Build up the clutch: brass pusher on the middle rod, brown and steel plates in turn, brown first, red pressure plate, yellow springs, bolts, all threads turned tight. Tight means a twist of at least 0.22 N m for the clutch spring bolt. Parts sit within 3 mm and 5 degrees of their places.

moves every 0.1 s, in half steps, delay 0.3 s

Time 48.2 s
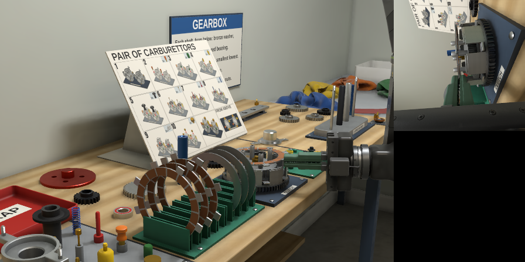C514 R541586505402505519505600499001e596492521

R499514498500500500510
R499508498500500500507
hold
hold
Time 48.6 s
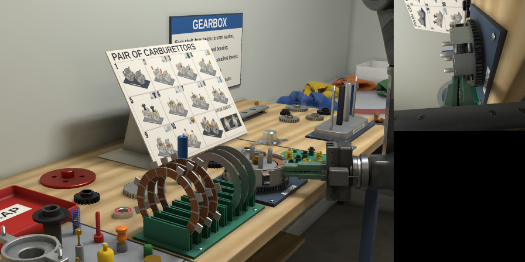C514 R541590505402505519505600499001e595498524

hold
hold
R503498497
R513498496
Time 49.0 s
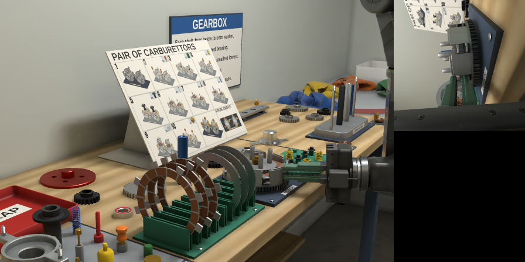C514 R541591505402505519505600499007e595499525

R525496493
R529496492
R525498493
R513498496
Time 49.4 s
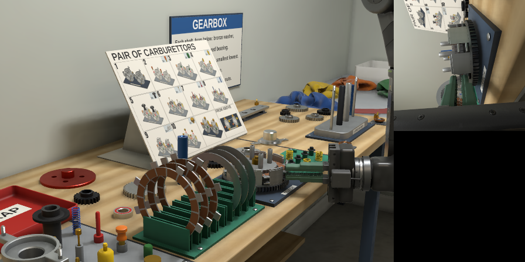C514 R543591505402505519505600499007e596499525

hold
R501498498
hold
hold
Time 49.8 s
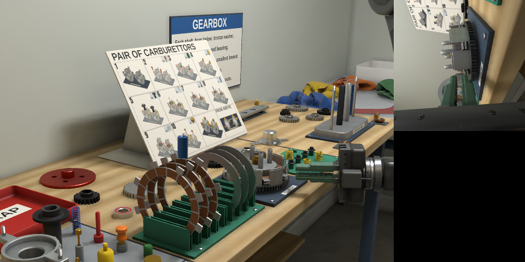C514 R547590504402505519505600499007e600500528

hold
R499486498
R497470497498496499500
R492460488494482493500
R486460481490468486509
R480470474486454481500
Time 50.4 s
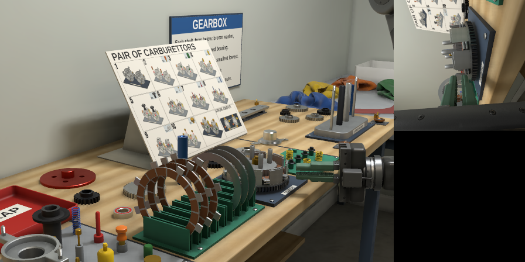C514 R547589504402505519505600499007e601499527

R478480467483446476500
R478486467482442474500
R481486468484440473500
R481486468484442471500
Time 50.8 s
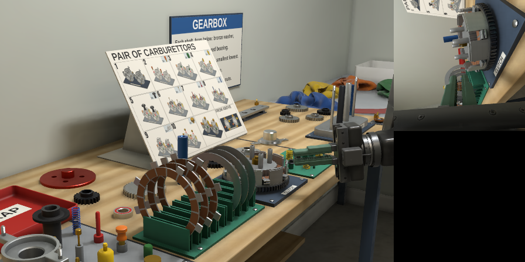C514 R545582501401513502513599495007e603479515

R482484468485444471500
R483484470495448468500
R484486471507452465500
R484486473519458463500
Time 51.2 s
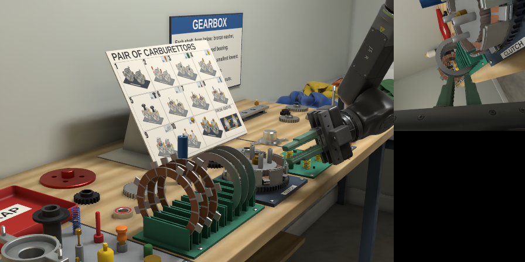C514 R540579494417530453537592493016e598469502

R483488476529462463500
R484488480537464460500
R482486482541464461500
R481484485545468468500
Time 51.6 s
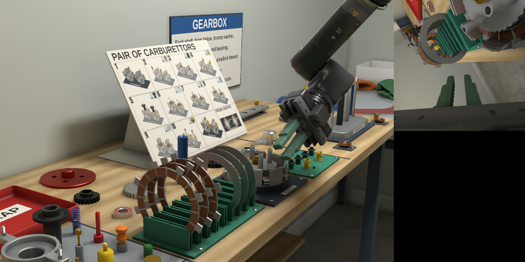C514 R536576488449550430559579514016e590464490

R477484486547474476500
R474482489553480489500
R470480490557484502500
R468478490560488514500
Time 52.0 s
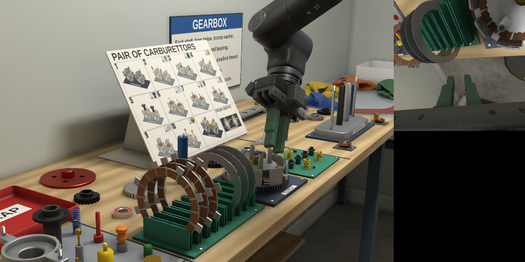C514 R532573484485579441569551551016e585457472

R464478491562492520500
R463480494560492522500
R465484495554492522500
R474498497536494517500
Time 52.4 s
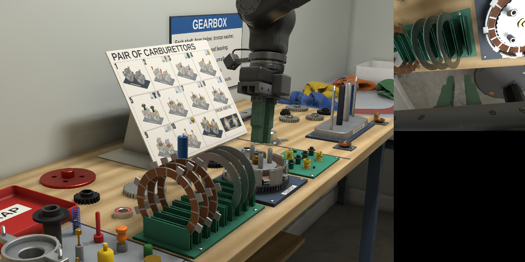C514 R525569482491597477562524575016e589451456

R484512501519498509500
R493516504509500504500
R499510502
hold
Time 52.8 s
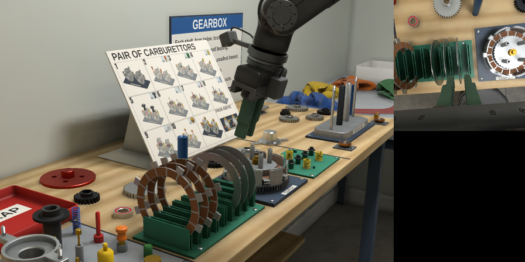C514 R517566481477596513556502583016e593447445

R502500499
hold
hold
hold
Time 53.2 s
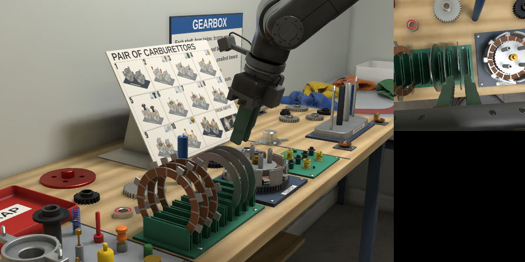C514 R516568482475595517556500583016e591448445

hold
R504498501
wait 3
R500506500
R499512502
R495524504
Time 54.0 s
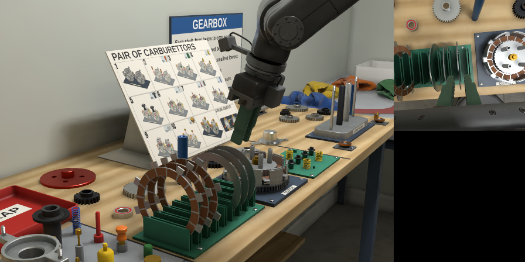C514 R516568482475595517556500583016e591448445

R493530506
R495526504
R499516502
hold
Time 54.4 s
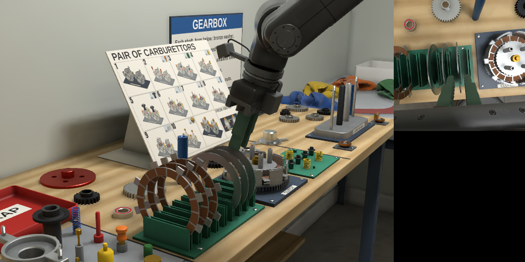C514 R515572482475595517556500583016e588449445

R502500499
R501498498500500500484
hold
R502498499
